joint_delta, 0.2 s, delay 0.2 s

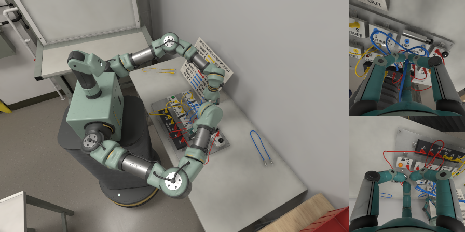R joints 101 36 -83 98 -114 119 110, 487 -151 228, -6 13 -99, -7 99 13, 11, tips 0 -12 130, 15 8 130, -11 6 131. L joints 114 10 -127 69 -79 85 -1, 594 89 163, 0 1 -100, 93 -37 -1, 7, tips 0 12 144, 10 -6 144, -9 -6 143. Torso joints 332. Base. Camera 328 -582 1044, 5 57 -82, 100 -9 0

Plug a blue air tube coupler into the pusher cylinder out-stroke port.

R501499500498500500500489t501503498i490492493m503503499 L434507496518474421555510t500477486i473515478m526515479 B500500500
